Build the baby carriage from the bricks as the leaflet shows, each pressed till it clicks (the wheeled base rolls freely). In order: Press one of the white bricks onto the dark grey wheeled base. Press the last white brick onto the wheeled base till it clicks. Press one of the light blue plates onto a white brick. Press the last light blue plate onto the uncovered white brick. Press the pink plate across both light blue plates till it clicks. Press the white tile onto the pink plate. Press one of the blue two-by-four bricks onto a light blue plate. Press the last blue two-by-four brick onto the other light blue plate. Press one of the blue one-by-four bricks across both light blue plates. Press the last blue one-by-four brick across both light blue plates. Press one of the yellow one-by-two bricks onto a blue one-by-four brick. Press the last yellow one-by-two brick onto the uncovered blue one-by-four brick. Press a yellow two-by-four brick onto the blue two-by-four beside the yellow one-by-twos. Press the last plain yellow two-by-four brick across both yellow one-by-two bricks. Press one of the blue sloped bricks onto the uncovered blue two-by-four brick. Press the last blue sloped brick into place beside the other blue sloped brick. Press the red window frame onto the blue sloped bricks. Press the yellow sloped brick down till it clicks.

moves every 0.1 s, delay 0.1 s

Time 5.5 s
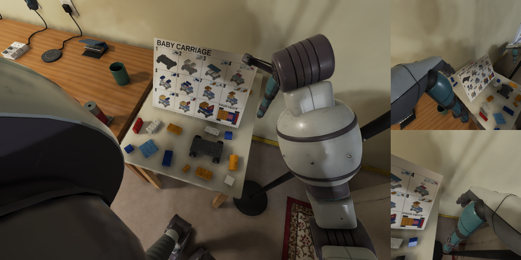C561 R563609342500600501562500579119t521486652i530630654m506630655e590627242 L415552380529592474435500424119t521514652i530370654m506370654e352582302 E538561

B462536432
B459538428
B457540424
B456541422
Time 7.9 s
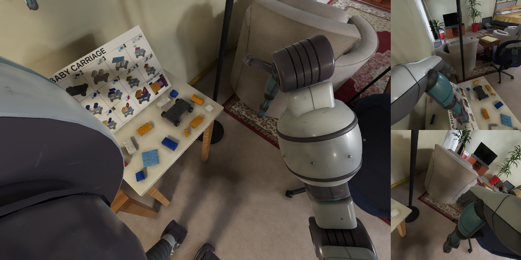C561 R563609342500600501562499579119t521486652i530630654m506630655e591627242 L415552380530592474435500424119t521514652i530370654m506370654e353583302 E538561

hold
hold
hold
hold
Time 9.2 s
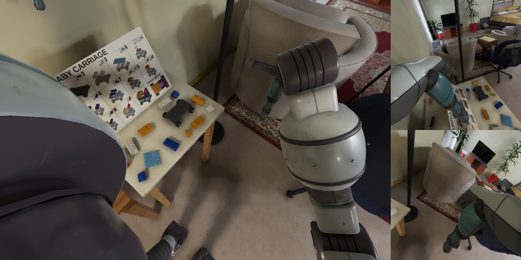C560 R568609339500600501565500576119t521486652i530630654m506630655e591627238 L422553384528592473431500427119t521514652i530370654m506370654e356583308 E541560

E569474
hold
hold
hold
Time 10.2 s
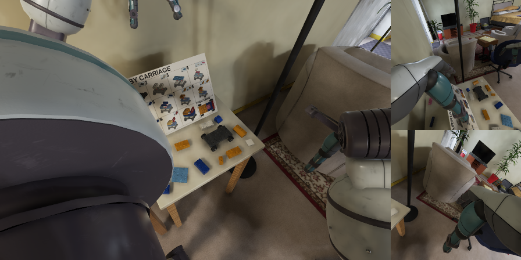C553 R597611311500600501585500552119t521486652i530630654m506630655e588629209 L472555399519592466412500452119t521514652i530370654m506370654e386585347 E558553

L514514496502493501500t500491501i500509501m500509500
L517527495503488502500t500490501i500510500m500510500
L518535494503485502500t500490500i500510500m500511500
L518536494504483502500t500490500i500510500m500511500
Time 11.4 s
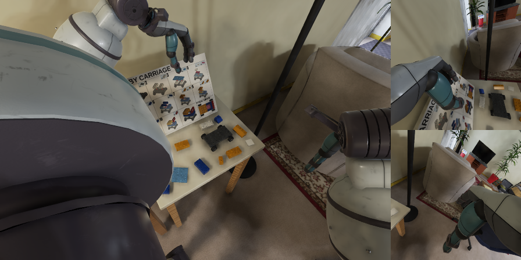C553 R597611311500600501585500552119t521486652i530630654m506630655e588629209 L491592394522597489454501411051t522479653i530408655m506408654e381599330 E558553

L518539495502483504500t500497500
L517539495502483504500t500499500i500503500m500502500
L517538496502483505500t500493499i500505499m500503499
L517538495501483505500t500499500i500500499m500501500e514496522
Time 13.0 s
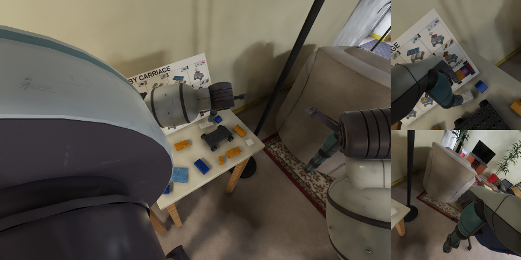C553 R597612311500600501585500552119t521486652i530630654m506630655e588629209 L515654388499600502541503409042t522473653i530411655m506411654e414615345 E558553

hold
hold
L502502495
L503505491
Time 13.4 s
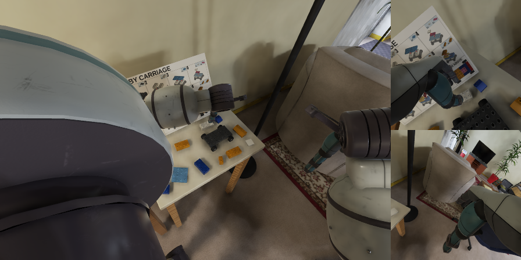C553 R597611311500600501585500552119t521486652i530630654m506630655e588629209 L515655388499600502541503409042t522473653i530411655m506411654e414615345 E558553

L503513492500500501500
L501520497
L500522500
L500521500
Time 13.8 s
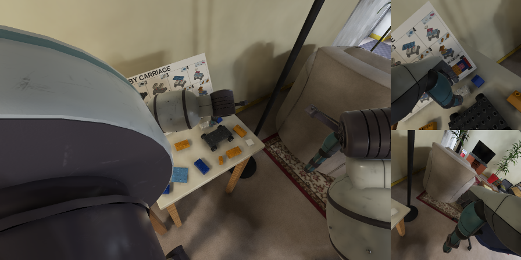C553 R597611311500600501585500552119t521486652i530630654m506630655e588629209 L516660386498600502541503409042t522473653i530411655m506411654e415618343 E558553

L500518500
L500514500e498501497
L500510500
L500506500
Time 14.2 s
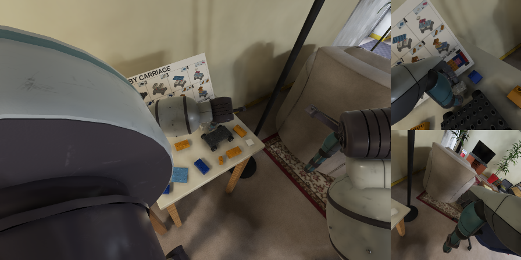C553 R597611311500600501585500552119t521486652i530630654m506630655e588629209 L516668386498600502541503409042t522473653i530411655m506411654e415620341 E558553

hold
L500501500
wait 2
L500498500t500496500i500503500m500503500
L500495500t500494500i500505500m500505500
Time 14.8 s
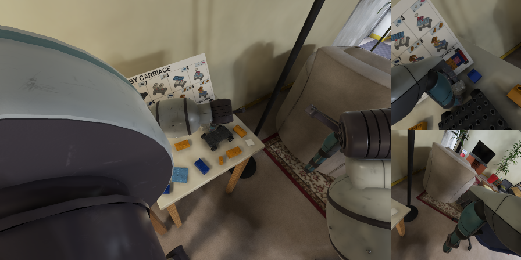C553 R597612312500600501585500552119t521486652i530630654m506630655e588629209 L516669386498600502541503409041t522473653i530411655m506411654e415620341 E558553

Li500505500
Lt500495500i500505500m500505500
Lt500496500i500505500m500505500
Lt500501500i500502500m500505500
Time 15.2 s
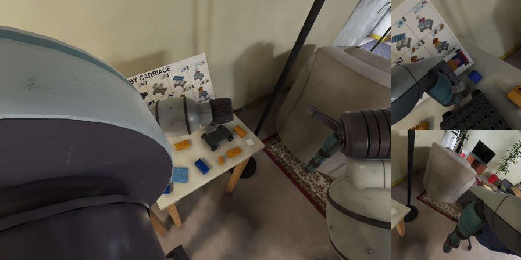C553 R597611311500600501585500552119t521486652i530630654m506630655e588629209 L516668386498600502541503409030t522467654i530417655m506417654e415620341 E558553

Lt500495498i500503499m500501499
Lt501483495i500509497m500503498
Lt502473492i500515495m500506497
Lt502473491i500517494m500508497
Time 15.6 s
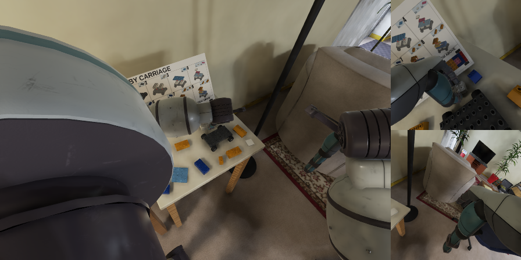C553 R597612311500600501585500552119t521486652i530630654m506630655e588629209 L516668386498600502541503409027t522465653i530419654m506418654e415620341 E558553

Lm500509497
Lt503474492
L500498500i499517495
L500492500500502500500
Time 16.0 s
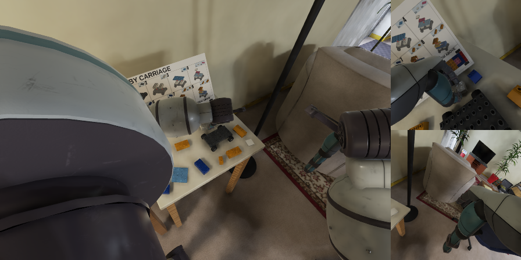C553 R597612311500600501585500552119t521486652i530630654m506630655e588629209 L516668386498600502541503409026t522465653i530419654m506418654e415620341 E558553

L500484499500505500500
L500481498500511500500
L501482497500516500500e481475513
L501484495500519500500e477470514
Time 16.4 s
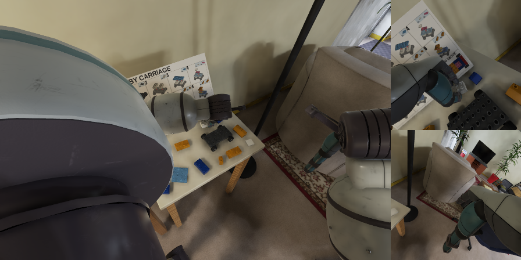C553 R597612311500600501585500552119t521486652i530630654m506630655e588629209 L516662385498600503531503405026t522464653i529419654m505418654e412616343 E558553

L501485494500520500500e477470513
L501487491500520500500e478471511
L501488490500520500500e479470510
L502489488500519499500e480469509
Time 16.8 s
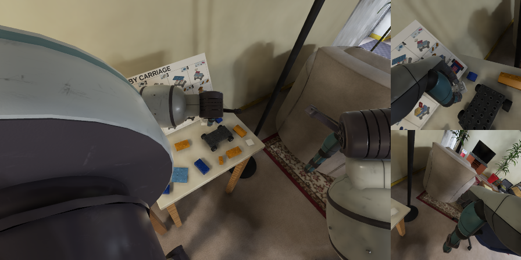C553 R597611311500600501585500552119t521486652i530630654m506630655e588629208 L517656382499600503503503400026t522464653i529419654m505418654e404604348 E558553

L502491487500519499500
L503494485500520500500
L503495485500520500500
L503497485499519500500
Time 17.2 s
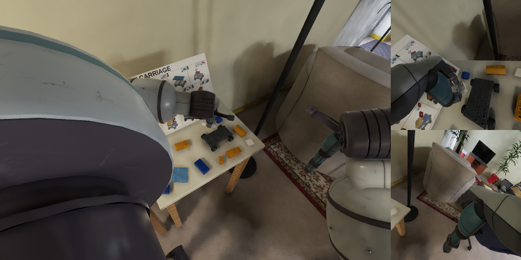C553 R597611311500600501585500552119t521486652i530630654m506630655e588629209 L518653376500600504474504403026t522464653i529419654m505418654e396591352 E558553

L502498485499519500500
L502500484500520500500e489470507
L503501484500520499500e491470507
L503503485500519499500
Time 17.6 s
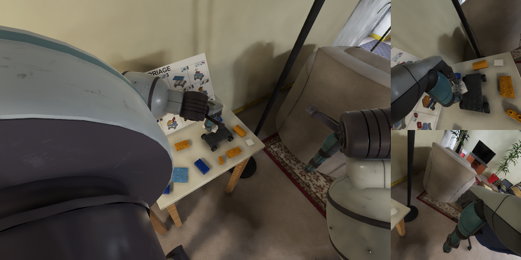C553 R597611311500600501585500552119t521486652i530630654m506630655e588629209 L519652370500600504448503415026t522464653i529419654m505418654e392580355 E558553

L503504485500519500500
L502505486500520500500
L502506487499519500500
L502510490499515500500
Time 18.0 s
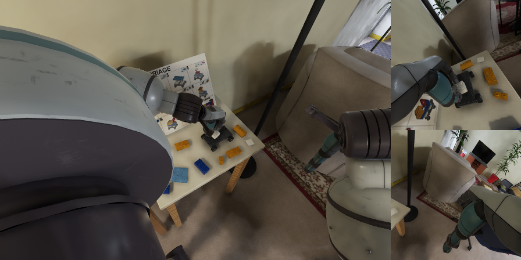C553 R597612311500600501585500552119t521486652i530630654m506630655e588629209 L520654363501600504426504433026t522464653i529419654m505418654e389570358 E558553

L502512492500511499500
L501509496500506499500
hold
hold
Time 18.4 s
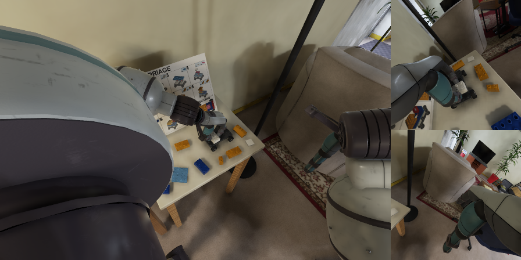C553 R597612311500600501585500552119t521486652i530630654m506630655e588629208 L521658361502600503418504444026t522464653i529419654m505418654e389566359 E558553

hold
L499500501499501500500
L499501502499502500500
L499503501499502500500
L500505500e502497503
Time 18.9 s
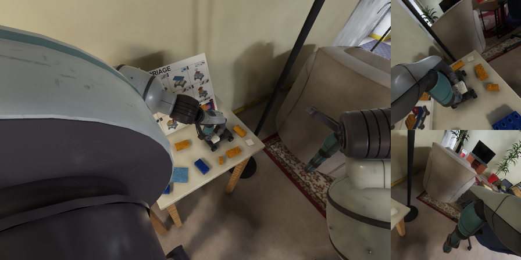C553 R597612312500600501585500552119t521486652i530630654m506630655e588629209 L521658361502600502417503445026t522464653i529419654m505418654e389565360 E558553

hold
hold
hold
hold
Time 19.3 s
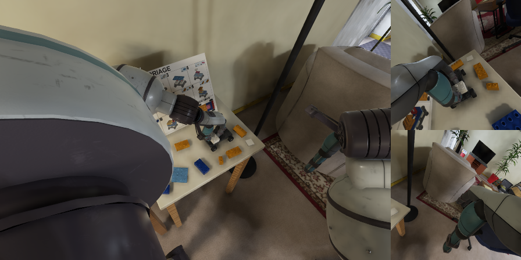C553 R597611311500600501585500552119t521486652i530630654m506630655e588629209 L521659361503600502416503445026t522464653i529419654m505418654e390564360 E558553

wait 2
L500501500
Lt502475492i500518495m501509497
L500502500
L499502500
L499501501
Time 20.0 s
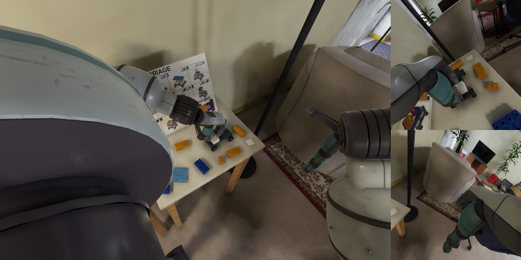C553 R597611311500600501585500552119t521486652i530630654m506630655e588629209 L521659361503600502416503445026t522465653i529419654m506418654e390564360 E558553

L499501501
L500502501
L500504500
L500507500
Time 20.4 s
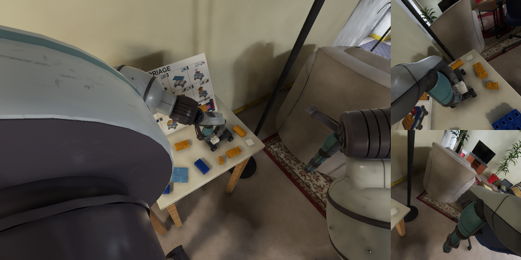C553 R597611312500600501585500552119t521486652i530630654m506630655e588629209 L521660361503600502416503445026t522465653i529419654m506418654e390564360 E558553

L500510500
L499512499
L499513500
L498514500
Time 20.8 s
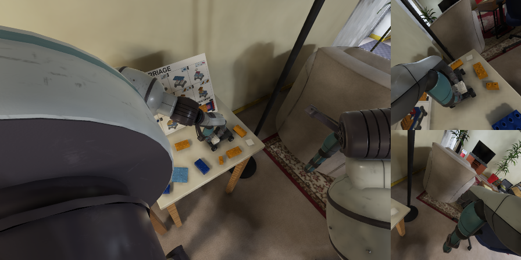C553 R597611312500600501585500552119t521486652i530630654m506630655e588629209 L521661362503600503416504445025t521464652i529419654m506418654e390566361 E558553

L498515500
hold
hold
L497514499500500500500
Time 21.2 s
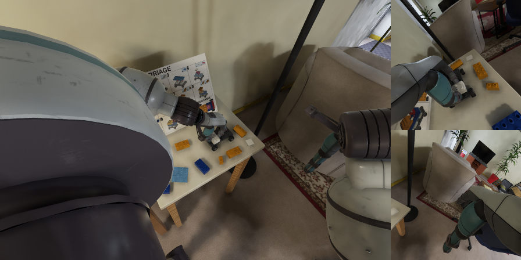C553 R597612312500600501585500552119t521486652i530630654m506630655e589629209 L522661362503600502416504445025t521464652i529419654m506418654e391566361 E558553

hold
L497515500
L497517500
hold
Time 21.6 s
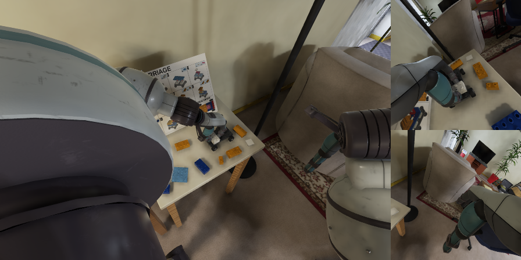C553 R597611312500600501585500552119t521486652i530630654m506630655e589629209 L522661362503600503416504445025t521464652i529419654m506418654e391566361 E558553

hold
hold
L497512500
L497508500
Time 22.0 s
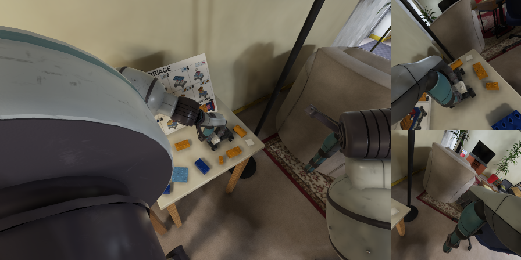C553 R597611312500600501585500552119t521486652i530630654m506630655e589629209 L522661362503600502416504445025t521464652i529419654m506418654e391566361 E558553

L498505500
L498502500e499497500
L499502500e500499500
hold
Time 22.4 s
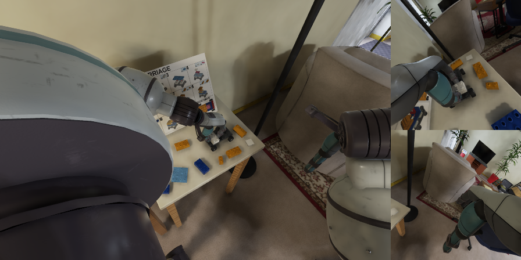C553 R597611311500600501585500552119t521486652i530630654m506630655e588629209 L521660361503600502416503445026t521464652i529419655m506418654e390565360 E558553

hold
L499502500
hold
hold
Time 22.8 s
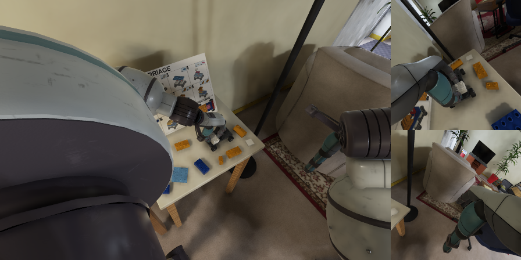C553 R597611312500600501585500552119t521486652i530630654m506630655e588629209 L521660361503600502416504445026t521464652i529419655m506418654e390565360 E558553

Lt502480495i500513496m500506498
Lt501493499i500505499m500502500
Lt500501500i500499500m500499500
hold
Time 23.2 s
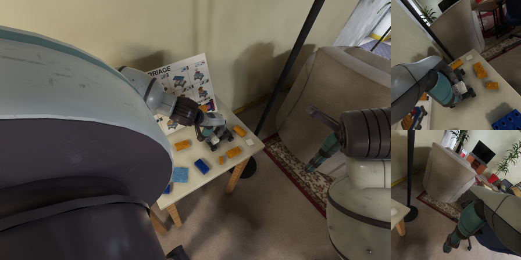C553 R597611312500600501585500552119t521486652i530630654m506630655e588629209 L521660361503600502416504445027t521465653i529418655m506417654e390565360 E558553

Li500499500
Lt500500499m500499500
Lt500502500i500497500m500497500
Lt500506500i500493500m500494500
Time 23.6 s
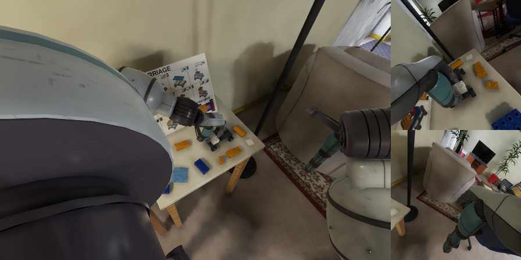C553 R597611311500600501585500552119t521486652i530630654m506630655e588629209 L521661361503600502416504445030t521467652i529416655m506416654e390565360 E558553

Lt500506501i500494500
Li500497500m500498500
hold
Li500501500
L500500500
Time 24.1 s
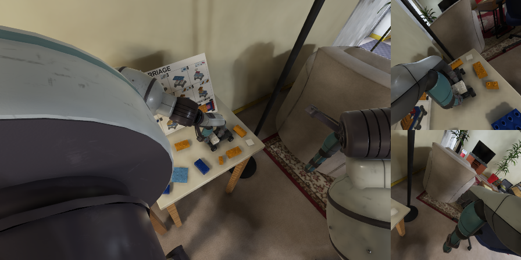C553 R597611311500600501585500552119t521486652i530630654m506630655e588629209 L521661361503600502416504445042t521473653i529410655m506411654e390565360 E558553

L500496500
L500491500
L499488500
L499487500
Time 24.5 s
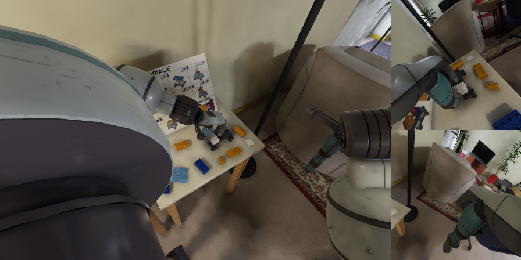C553 R597611311500600501585500552119t521486652i530630654m506630655e588629209 L521658361503600502416504445042t521473653i529411655m506411654e390564360 E558553

L500489500
L500493500
L500497500
L500499500
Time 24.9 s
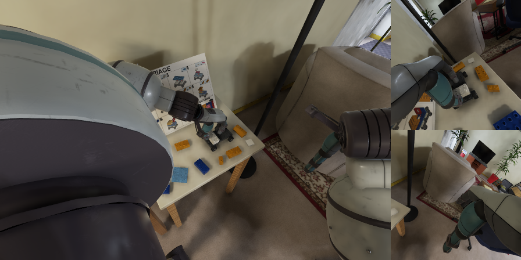C553 R597611311500600501585500552119t521486652i530630654m506630655e588629209 L521654361503600502416504445042t521473653i529411655m506411654e389562360 E558553

hold
hold
L500500502499500502500t501498500i500503500m500501500
L500500503498500503500t501495500i500506500m500505500e509486511
L500500503498500502500i500506500e507487509
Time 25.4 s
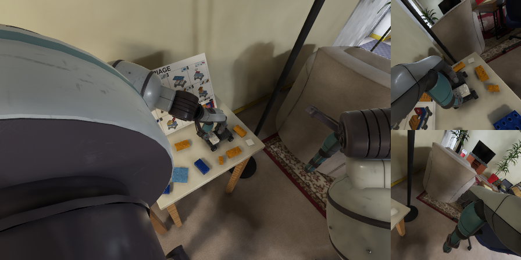C553 R597611311500600501585500552119t521486652i530630654m506630655e588629209 L521654361502600502416503445041t521473653i529412655m506411654e389561361 E558553

Lt500496500i500506500m500505500e502495503
Lt500496500i500506500m500505500
L500499499t500496500i500506500m500505500
Lt500496500i500506500m500505500
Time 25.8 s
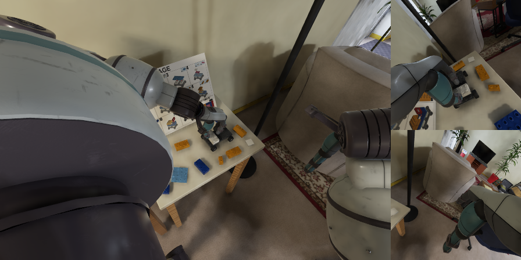C553 R597611311500600501585500552119t521486652i530630654m506630655e588629209 L520654362500600500416500445028t522467653i529420655m506418654e391558363 E558553

Lt500496500i500506500m500505500
Lt500496500i500506500m500505500
Lt499496500i500507500m500505500
Lt499495500i500507499m500505500
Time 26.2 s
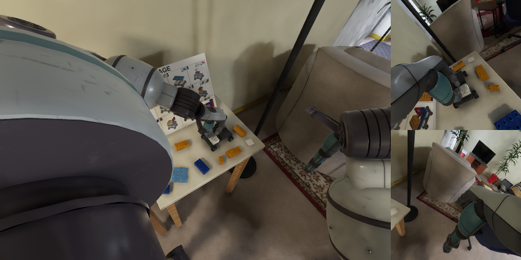C553 R597611311500600501585500552119t521486652i530630654m506630655e588629209 L520654362500600500416500445017t522463653i529427655m506424654e391558363 E558553

Lt500495500i500507499m500505500
Lt500495500m500505500
Lt500495500m500505500
Lt500495500m500505500
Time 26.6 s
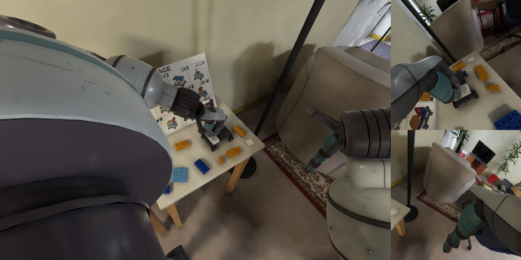C553 R597611311500600501585500552119t521486652i530630654m506630655e588629209 L520654362500600500416500445004t521457653i529435654m506430654e391558363 E558553

L500502500t500495500
L501503500t500495500
L501503501t500497499i500502500
L500503501t501490496i500507497m500504498
